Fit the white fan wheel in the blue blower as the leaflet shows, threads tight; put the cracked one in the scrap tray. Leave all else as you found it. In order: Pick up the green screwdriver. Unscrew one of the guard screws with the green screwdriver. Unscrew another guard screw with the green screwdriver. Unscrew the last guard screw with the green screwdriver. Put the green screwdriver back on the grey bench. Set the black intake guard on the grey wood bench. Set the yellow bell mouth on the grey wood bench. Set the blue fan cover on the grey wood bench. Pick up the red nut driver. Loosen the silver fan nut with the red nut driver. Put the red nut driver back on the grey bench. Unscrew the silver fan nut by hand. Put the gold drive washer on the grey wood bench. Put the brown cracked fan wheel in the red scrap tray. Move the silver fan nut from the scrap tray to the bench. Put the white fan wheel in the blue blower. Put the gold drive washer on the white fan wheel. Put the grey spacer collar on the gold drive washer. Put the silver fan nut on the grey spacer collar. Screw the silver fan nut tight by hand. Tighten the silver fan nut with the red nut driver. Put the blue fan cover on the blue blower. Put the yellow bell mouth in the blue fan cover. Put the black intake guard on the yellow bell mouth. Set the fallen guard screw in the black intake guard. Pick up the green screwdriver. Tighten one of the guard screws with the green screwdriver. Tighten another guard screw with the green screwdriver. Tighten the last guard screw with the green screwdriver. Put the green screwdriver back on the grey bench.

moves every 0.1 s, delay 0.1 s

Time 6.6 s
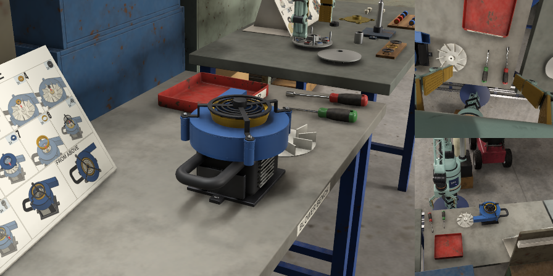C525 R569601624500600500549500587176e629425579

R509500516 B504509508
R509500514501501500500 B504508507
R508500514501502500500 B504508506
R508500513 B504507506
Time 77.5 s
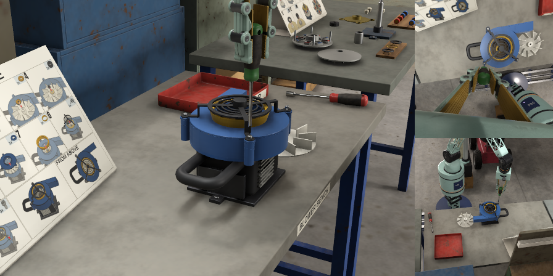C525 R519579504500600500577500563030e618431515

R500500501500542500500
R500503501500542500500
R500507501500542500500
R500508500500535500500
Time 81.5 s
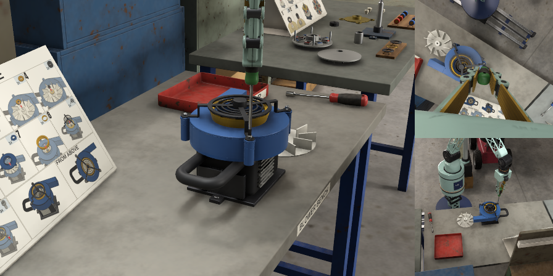C525 R520581505500600500489500401030e617431515

hold
R500497500
R500492500500502500500
R500492500500516500500
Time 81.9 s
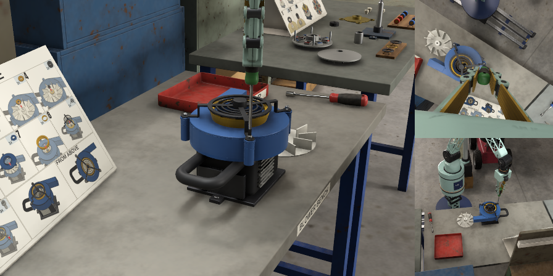C525 R519581505500600500490500401030e618431515

R500496499500533500500
R500500499500541500500
R501500500500542500500
R501500500500542500500
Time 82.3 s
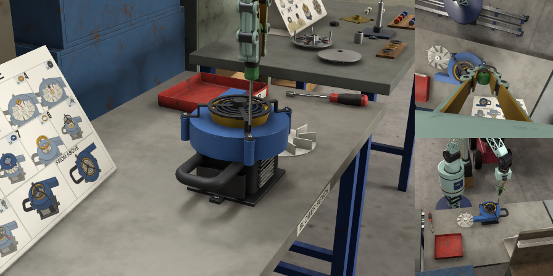C525 R520579505500600500453500412030e618431515

R501500500500542500500
R500499499500542500500
R500499499500542500500
R500500499500542500500
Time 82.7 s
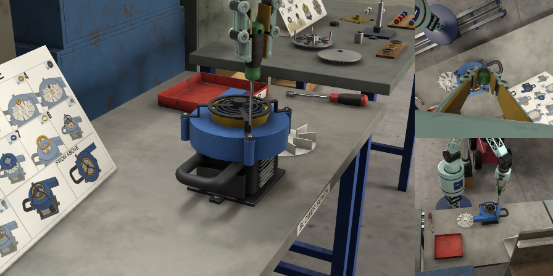C525 R520579505500600500411500455030e619430515

R500500499500542500500
R500500499500542500500
R500500500500542500500
R500500500500541500500
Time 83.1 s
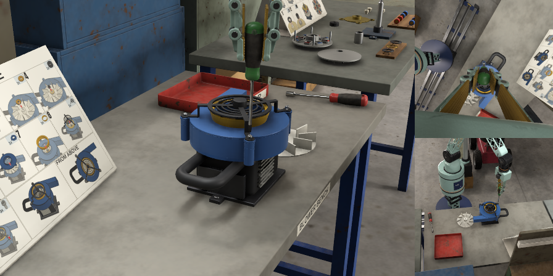C525 R520579505500600500401500515030e619430515

R500500500500542500500
R500499499500542500500
R500500499500542500500
R499500500500542500500
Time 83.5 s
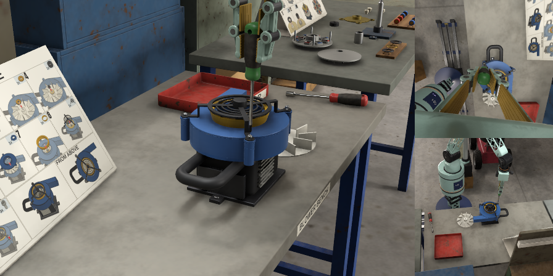C525 R520579504500600500428500569030e619431515

R499500500499542500500
R499499500499542500500
R500499500500542500500
R499500500500542500500
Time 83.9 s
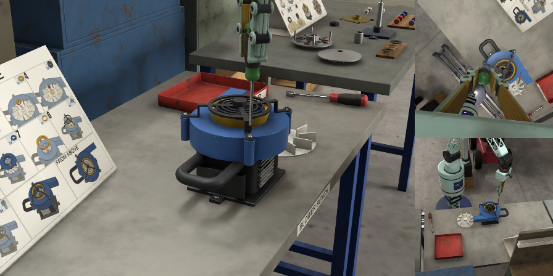C525 R519579504500600500481500598030e618431515

R499500500500542500500
R499500500500542500500
R500500500500542500500
R500500500500542500500
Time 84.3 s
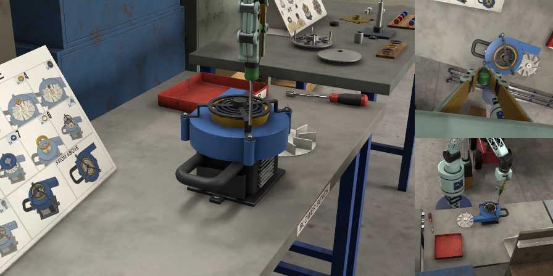C525 R519579504500600500541500591030e618431515

R500500501500542500500
R499500501500542500500
R499500501500542500500
R500500500500542500500
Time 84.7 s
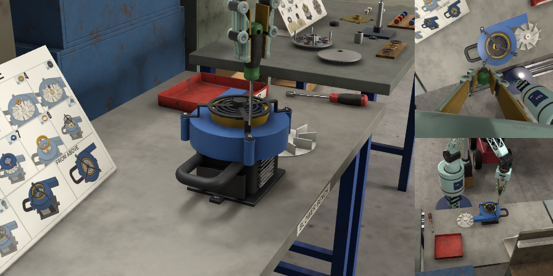C525 R519579505500600500586500550030e618431515

R500503500500542500500
R500507501500541500500
R500508501500534500500
R500505500500505500500
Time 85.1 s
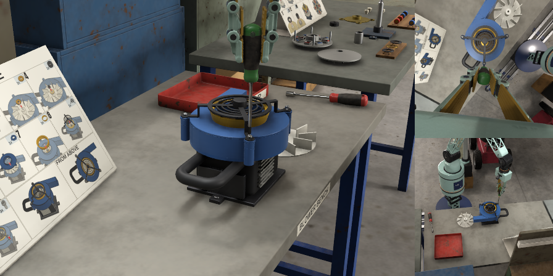C525 R519580505500600500600500492030e617431515

R500502499500475501500
R500502499500459501500
R500502499500456500500
R500502499500456500500
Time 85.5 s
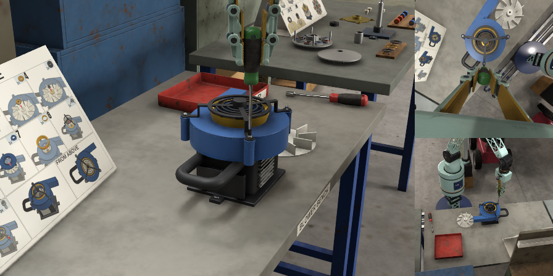C525 R519581505500600500599500510030e617431515

R500502499500457500500
R501502500499457500500
R500502500499457500500
R500502500499456500500
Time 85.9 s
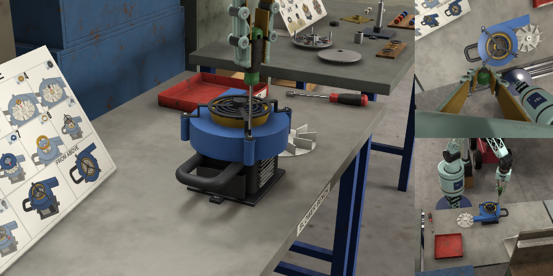C525 R519581505500600501575500566030e617431515

R501502499500456500500
R501502499500457500500
R501502499500457500500
R500502500499457500500
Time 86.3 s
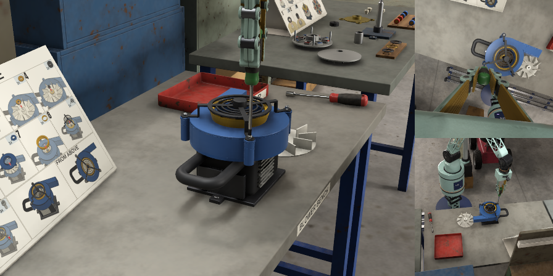C525 R519581504500600501523499597030e617431515

R500502500499456500500
R501502500500456500500
R501502499500457500500
R501502500500457500500
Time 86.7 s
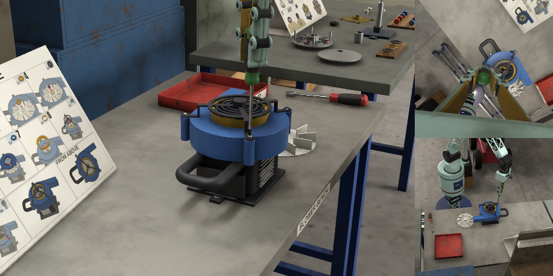C525 R520581505500600500463500593030e617431515

R500502501499457499500
R500502501499456500500
R501502500500456500500
R501502500500457500500
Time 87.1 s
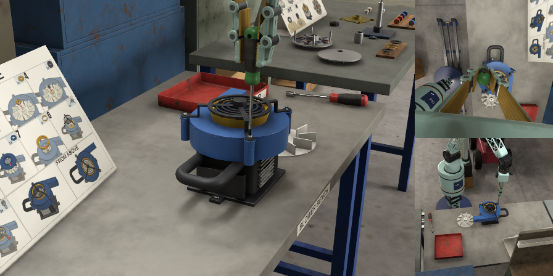C525 R520581505500600500416500555030e618431515

R500502500500457500500
R500501501500456500500
R500501500500456500500
R500501500500456500500
